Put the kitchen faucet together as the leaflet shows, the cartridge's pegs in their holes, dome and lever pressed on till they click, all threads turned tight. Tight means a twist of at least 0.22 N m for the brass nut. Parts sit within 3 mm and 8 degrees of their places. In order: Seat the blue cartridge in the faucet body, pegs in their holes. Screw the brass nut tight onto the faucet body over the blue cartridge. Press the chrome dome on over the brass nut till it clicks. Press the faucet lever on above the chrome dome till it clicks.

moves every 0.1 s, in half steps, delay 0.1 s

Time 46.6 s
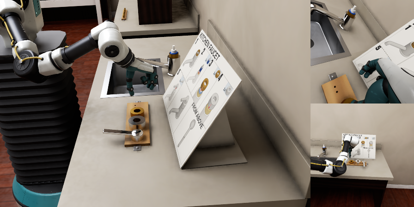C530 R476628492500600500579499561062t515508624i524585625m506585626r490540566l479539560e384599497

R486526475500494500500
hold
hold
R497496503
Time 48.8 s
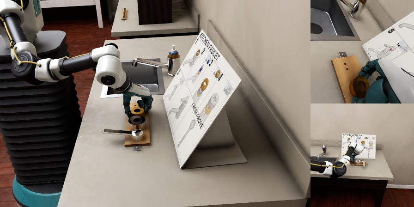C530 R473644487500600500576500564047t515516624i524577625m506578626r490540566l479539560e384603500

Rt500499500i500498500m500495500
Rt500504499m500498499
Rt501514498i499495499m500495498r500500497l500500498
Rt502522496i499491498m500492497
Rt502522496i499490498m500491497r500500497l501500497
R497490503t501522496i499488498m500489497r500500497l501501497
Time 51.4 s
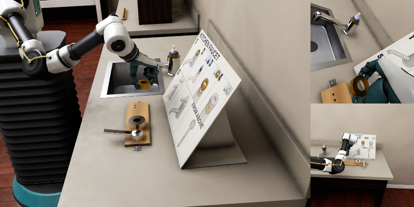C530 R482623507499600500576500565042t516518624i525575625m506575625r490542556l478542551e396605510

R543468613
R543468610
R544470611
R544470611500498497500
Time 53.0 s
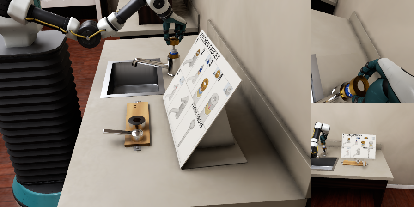C530 R511610576500600502574499568042t516518624i525575625m506575625r489543556l478542551e424596566

hold
R497512503500500497500
R498530504499500496500
R497546503
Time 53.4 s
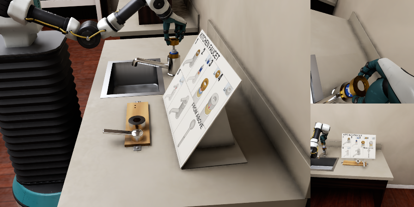C530 R511612576501600502574498567042t516518624i525575625m506575625r489543556l478542551e423598566

R499544501
R497534500499500499500
R499524501499498499500
R497510503499486499500
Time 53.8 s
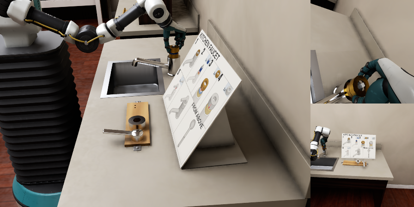C530 R511621576502600501574498567042t516518624i525575625m506575625r489543556l478542551e421602566

R498502504500472500500
R499496501500464500500
R497496503500462500500
R496496501500462500500
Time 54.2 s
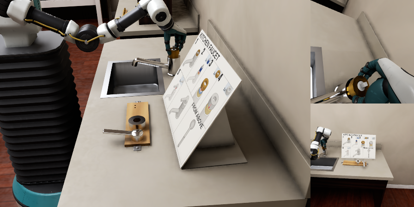C530 R511622576502600501561498579042t516518624i525575625m506575625r489543556l478542551e423597563

R497496500500462500500
R500494500500460500500
R500496500500464500500
R497498503500476500500
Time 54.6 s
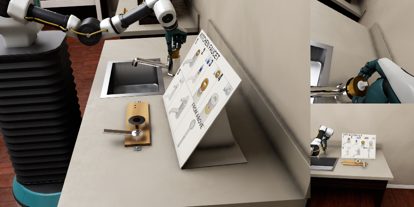C530 R512622576501600502539498592042t516518624i525575625m506575625r489543556l478542551e428587561

R496502501t500521495i498488498
R496504501
R496504501
hold
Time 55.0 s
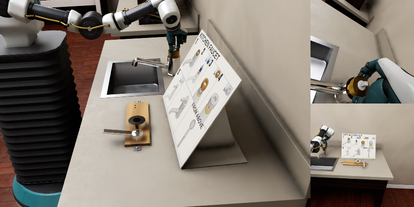C530 R511623576501600502533498595042t515518624i525575625m506575625r489543556l478542551e428586561

hold
R499498501500524500500
R497498503500550500500t501518496i498490498m500491497
R496498501500568500500t501517497m500492498
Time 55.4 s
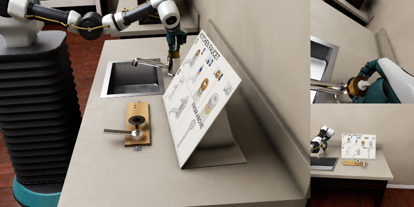C530 R511623576501600502540498592042t515518624i525575625m506575625r489543556l478542551e426592562

R497498503500582500500t501516497i498491498
R497500503500600500500m500493498
R497498503499616501500
R497498503499622501500t502515498i498492499
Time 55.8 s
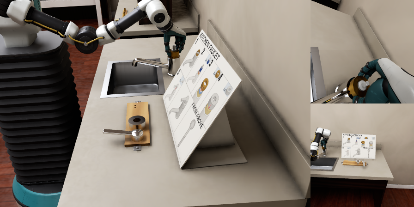C530 R511623576502600501583497556042t514518624i524575625m506575625r489543556l478542551e418606570

R497498503499624501500
R497498503497622500500
R497500503497622500500
R498498504497622500500
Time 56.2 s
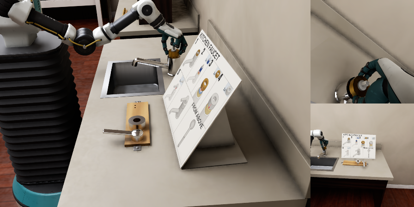C530 R511623576502600500598498480043t515518624i524575625m506575625r489543556l478542551e414607584

R498498504499614501500
R498498504499600501500
R498500504499588501500
R497498503500570500500t501508499i499496500m500496500
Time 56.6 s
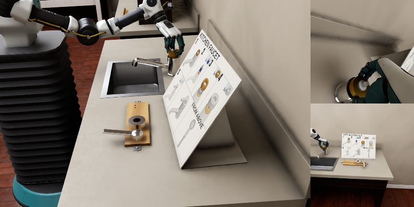C530 R511623576501600499561498421043t514518624i524575625m506575625r489543556l478542551e419595589

R496498501503540500500t500501500i500499500m500499500
R497498500504498502500t500498500i500502500m500502500
R500498500504454502500t501496500i500504500m500504500
R500498500503422500500t500496500i500504500m500504500
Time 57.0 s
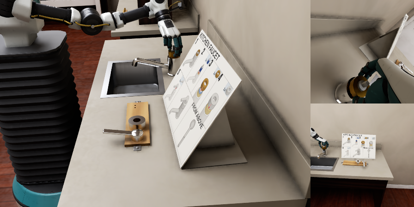C530 R511624576500600500545500411046t514516624i524577625m506577625r489543556l478542551e421593589

R500496500501400499500t500497500
R499494501499390499500r500499502l500499501
R499494501499384499500r500498503l500499503
R499496501499380499500r501497505l501498506
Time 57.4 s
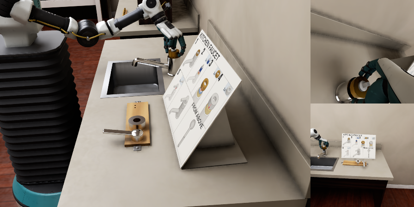C530 R512624576499600501590501456053t514513624i524580626m506580625r490542557l478541551e415605584

R499496501500378497500t501500500r500499506l501500504
R498496504501378499500m500501500l501500502
R497494503500378500500r500500504l500500502
R497494503500378500500t500503500i500497500m500497500r500500503l501499504
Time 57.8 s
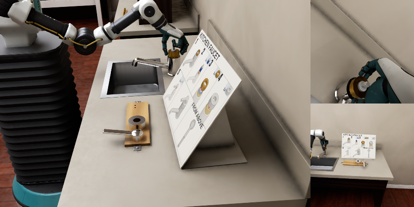C530 R512624576500600500595500532053t515513624i524580626m506581625r490541563l478540556e418605572

R497496503500392500500t500505500i500495500m500495500
R497496503503412500500t500505500i500495500m500495500r500500501
R497494503503426500500t500499500i500495500m500495500
R497494503501436501500t499499500i500494500m500495500
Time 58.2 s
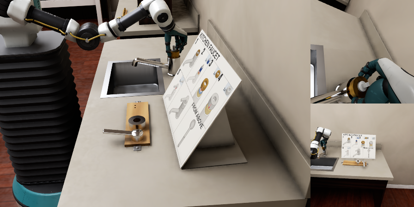C530 R512624577500600500555500584047t516514625i524576626m506576625r490541566l479539560e425593563

R497496503500458500500t499500500i500499500m500495500
R496496501500484500500m500495500
R494498500500520500500t500507499i499497499m500499499l500500499
R496496498500548500500t501513499i499494499m500497499r500500497l500500498
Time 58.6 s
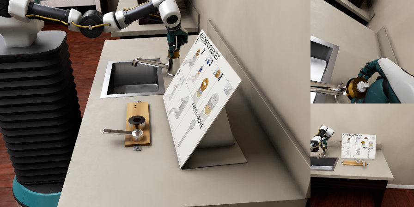C530 R512624577500600500534500594046t515513625i524574626m506572626r490540566l479539560e428587562

R494498500500564500500t501517498i499492499m500494498l500500497
R497496500500576500500t502515498i499492499m500492498r500500497
R497498503499596501500t502513498i499491498m500492497r500500497l501501497
R499498501499614501500r500500497
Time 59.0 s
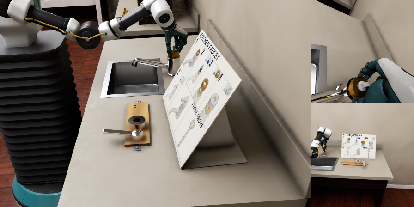C530 R512624576500600501570500571043t514516624i524574626m506573626r490540563l479539557e421601567

R497498503499622501500r500500497l501501498
R496498501500624500500r500500497l500500498
R496498501497622500500
R497498503497620500500t503513498r500501497l500500498
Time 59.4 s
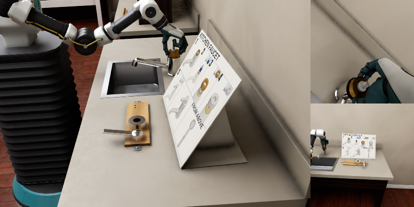C530 R512624576500600501600500501043t514516624i524573625m506573625r490540559l479540554e415607580

R497498503499620501500
R497496503499614501500
R497496503499602501500r500501499l500501499
R498496504499590501500
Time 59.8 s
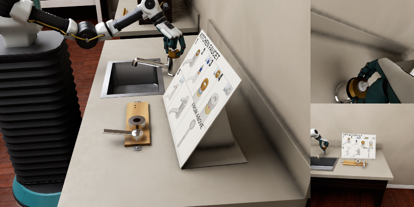C530 R511624576500600501573501432043t515515624i524573625m506573625r490541557l479540552e418599588

R497496503499572501500
R497496503499544501500t503514498r499501499l500501499
hold
hold
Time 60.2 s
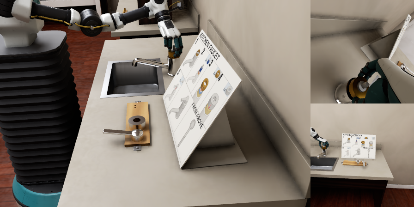C530 R511624576500600500540500408043t514515624i524573625m506573625r490542556l478542551e422589588

R498496504
hold
Rt503512499i499493499m500494499
R498496504500498500500t501505500i500497500m500498500
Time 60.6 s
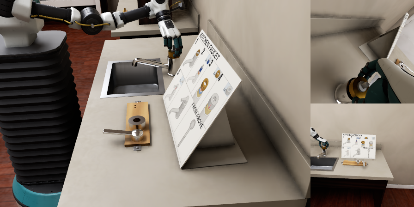C530 R511624576500600500540500408043t514515624i524573625m506573625r490543556l478542551e422589588

R498496504500496500500t500499500i500501500m500501500
R498496504500470500500t500497500i500503500m500503500
R498496504500440500500t500495500i500505500m500505500
R497498503500416500500
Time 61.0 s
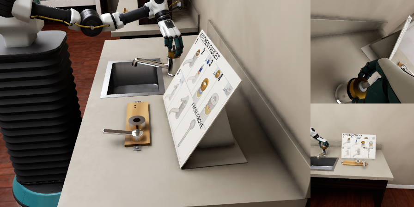C530 R512624576500600501555500416049t514512624i524576625m506576625r490543556l478542551e420594588

R496498501500400500500t500499500
R499496501500390500500t501501500i500503500m500503500r500500503l500498503
R499496501499384499500t501502500r500499504l500499503
R500496503499380499500t501502500r500498507l501498506
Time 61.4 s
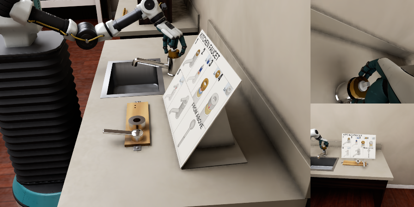C530 R512624576500600501595501470054t515511624i524580625m506580625r490542558l478541553e415606583

R497498503499378499500r500499504l501499503
R497494503500378500500r500500504l501498503
R497494503500378500500r500500502l501499503
R497494503501380501500t500505500i499495500m500495500r500499503
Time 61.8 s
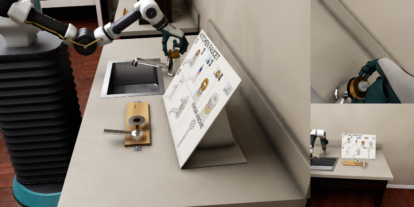C530 R512624576500600499588500547053t515512624i524581625m506581625r490541564l479539557e418605571

R497496503503398500500l500500502
R497494503503416500500t500505500i500495500m501495500
R497496503503430500500t500499500i500495500m501495500
R497496503500442500500i500495500m500495500
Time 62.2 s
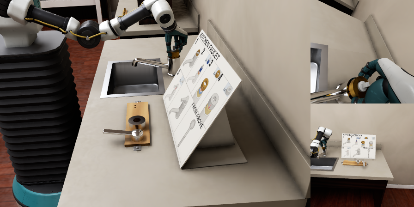C530 R512624577500600500548500588046t516514625i524575625m507575625r490540566l478539559e426592563

R496496501500464500500i500499500m500498500
R496496501500494500500t500507499i500498499m500499499
R496496498500528500500t500514498i500497499m500498498r500501498l501501498
R496496501500554500500t501517498i499494499m500494498r500500497
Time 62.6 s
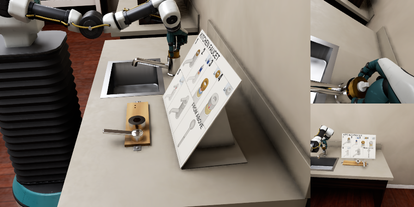C530 R512624577500600500539500592044t515515624i524574625m506574625r490540565l479539559e428588562

R496496501500568500500i499493499l501501497
R497496503500584500500i499491499m500492498r500500497
R500496503499600501500r500500497l500500498
R499496501499616501500l500500498
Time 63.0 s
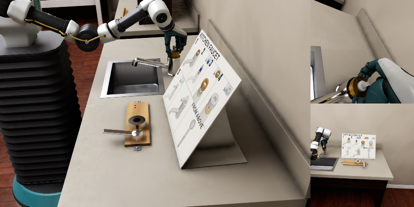C530 R512624576500600501580500560043t514516624i524574625m507574625r490540561l479540556e420603568

R499496501499622501500t503515498r500500497l500500498
R497498503499624499500
R497498503497624500500r500501497l500501498
R497496503497622500500
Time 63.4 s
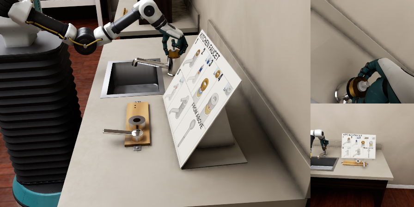C530 R512624576500600501599500486043t515516624i524574626m507573625r490540559l478540553e415607581

R497496503499620501500
R497496503499612501500t503515498r500501498l500501498
R497496503499598501500
R497496503499586501500t503514498r500501499
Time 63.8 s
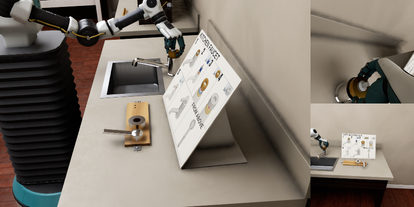C530 R511624576500600501564501423043t515516624i524574626m507573625r490542556l478542551e418598588

R497496503499564501500t502507499i499496499m500497499l500500501
Rt500499500i500501500m500501500r500499501
R498496504499488501500t500498500i500503500m500503500r500499501
R498496504499448501500t500496500i500505500m500504500
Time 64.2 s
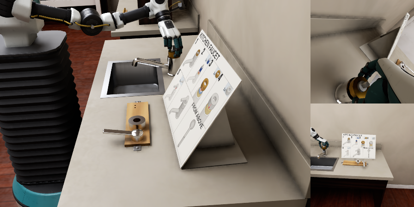C530 R512624576500600500543500410046t514514624i524575625m506575625r490541557l478542552e422591589

R497498503500420500500t501496500i500507500m500506500r500500502l500500501
R499496501500404500500t501499500i500505500m500505500r500499504l501498505
R499496501500392500500m500503500
R499496501499384499500i499500500r500500506l500499502
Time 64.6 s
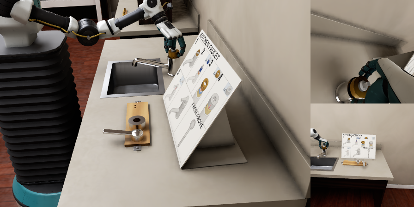C530 R512624576500600501586501448055t515512624i524581625m507581625r490540561l478540556e416603586

R499496501499378499500t500501500r500500504l500500502
R499496501499378499500r500501503
R497494503500378500500r500500502
R497496503500378500500l501500502
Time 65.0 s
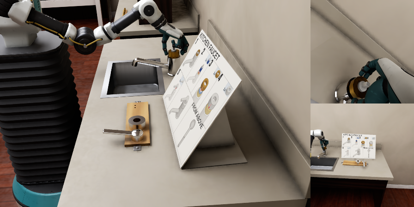C530 R512624576500600499597500524054t515513624i523581625m507581625r490541565l478540558e416607575

R497496503501378501500t500504500i500497500m500497500l501499502
R497496503503394500500t500505500i500495500m500495500
R497494503503414500500t500505500
R496494504503428500500t500499500i500495500m500495500
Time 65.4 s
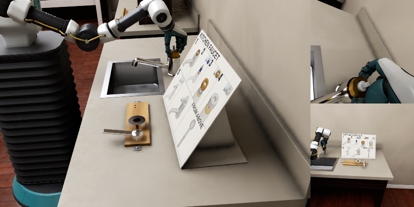C530 R512624576500600500558500581047t516515625i523577625m507577625r490540566l479539560e424596564

R497496503500440500500i500495500m500495500
R497496503500460500500t499499500i500495500m500495500
R496496501500486500500i501500500m500495500
R494496500500522500500t500506500i500498500m500500499
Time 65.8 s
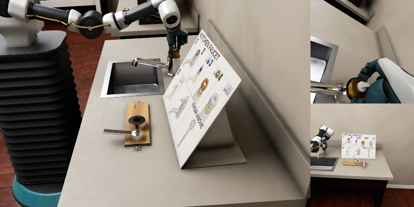C530 R512624577500600500534500594046t516512625i524574626m506572625r490540566l479539560e429585562

R496496498500550500500t500512499i500496499m500498499r500500498l500501498
R496498501500566500500t501516498i499492498m500495498r500500497l501500497
R499498501500578500500m500493498l501500497
R499498501499596501500t503515498i499490498m499491498r500500497l501500497
